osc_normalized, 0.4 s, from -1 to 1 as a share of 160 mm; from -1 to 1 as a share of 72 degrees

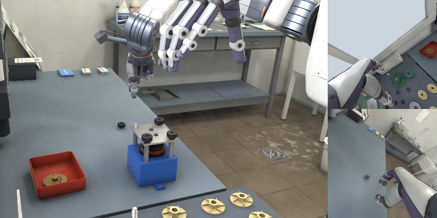R 500 -379 163, 0 0 -100, -34 -94 0, 33, tips 14 23 124, 24 70 125, 7 70 125, -10 40 66, -22 40 59. L 572 116 391, 0 0 -100, -100 0 0, 96, tips 15 12 123, 21 -106 124, 4 -106 125, -13 -107 122, -28 -104 102. Base. Camera 819 528 505, -39 -84 -38, -92 39 6

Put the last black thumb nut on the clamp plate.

[0.025, -0.433, -0.362, 0.001, -0.001, 0.599, 0.31, 0.000, 0.000, 0.000, 0.000, 0.000, 0.000, 0.000, 0.000, 0.000, 0.000, 0.000, 0.000, 0.000, 0.000, 0.000, 0.000, 0.000, 0.000, 0.000, 0.000, 0.000, -1.00, 0.000, 0.000, 0.000, 0.000, 0.000, 0.000, 0.000, 0.000, 0.000, 0.000, 0.000, 0.000, 0.000, 0.000, 0.000, 0.000, 0.000, 0.000]
